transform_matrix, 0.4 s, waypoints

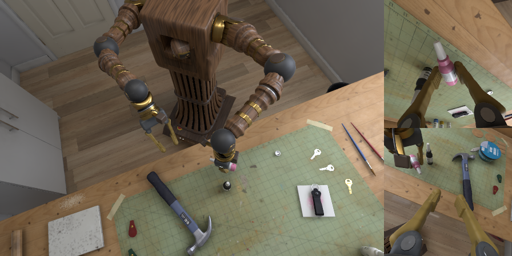R 584 200 163, 40 59 -70, 83 -57 -1, 32. L 547 400 60, 3 10 -99, -99 -9 -4, 27. Camera 754 441 861, -33 -25 -91, -41 91 -10
right matrix: 0.399 0.825 0.400 0.584 0.575 -0.565 0.591 0.200 0.714 -0.006 -0.700 0.163; gripper: 0.032
left matrix: 0.098 -0.995 0.031 0.547 -0.990 -0.094 0.102 0.400 -0.098 -0.040 -0.994 0.060; gripper: 0.027

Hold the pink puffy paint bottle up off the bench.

right matrix: 0.399 0.825 0.401 0.584 0.575 -0.565 0.591 0.200 0.714 -0.005 -0.700 0.163
left matrix: 0.230 -0.952 0.202 0.562 -0.859 -0.296 -0.417 0.343 0.457 -0.078 -0.886 0.064; gripper: 0.021
